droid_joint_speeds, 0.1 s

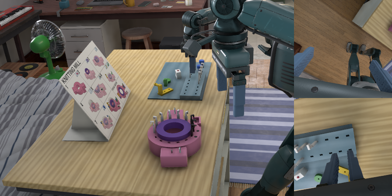R joints 78 96 -75 123 -89 90 -134, 320 -418 129, 3 -1 -100, 31 95 0, 18. L joints 151 56 -121 94 -57 110 -145, 387 331 388, 0 0 -100, 0 -100 0, 110. Torso joints 386. Base. Camera 608 1077 800, -5 -89 -46, -99 11 -10

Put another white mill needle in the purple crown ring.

[0.32, 0.57, -0.59, -0.12, -0.10, -0.26, -0.62, 0.84, 0.00, 0.00, 0.00, 0.00, 0.00, 0.00, 0.00, 0.00, 0.000, 0.000, 0.000, 0.00]
